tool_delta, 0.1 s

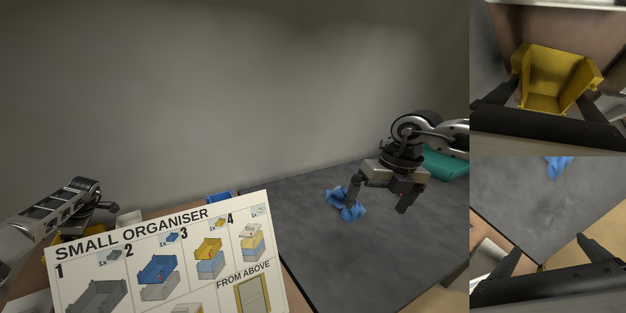R 353 319 346, 1 100 5, 99 0 -14, 110. L -505 507 381, -37 92 -13, 33 0 -94, 110. Base. Head -5 27. Camera 1386, 0 46 89, 100 0 0

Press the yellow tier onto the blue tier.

L500500500 B500500500
